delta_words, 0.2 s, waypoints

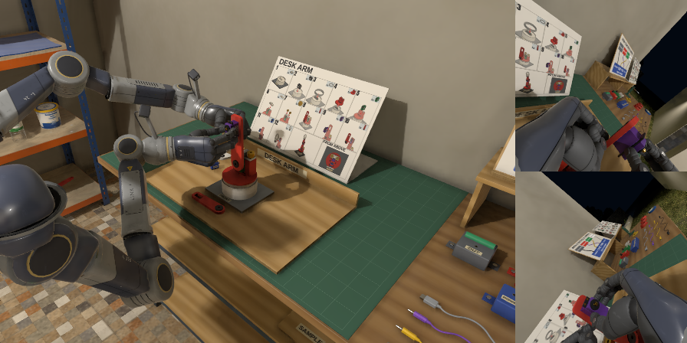R -61 442 855, 68 -2 73, 73 -3 -68, 15, tips 16 31 124, 23 62 125, 6 61 125, -10 44 56, -22 42 51. L -33 473 893, 31 25 -92, -95 0 -32, 0, tips 21 -44 81, 17 -47 124, 6 -44 75, -10 -40 66, -22 -39 60. Base. Camera 657, 2 55 84, 100 -3 0

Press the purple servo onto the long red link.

R right 0 close 14t501513497i499493498m500493497r500500500l501499501 L right 0t500500500i500500500m500500499r500500500l500500500 B499500500
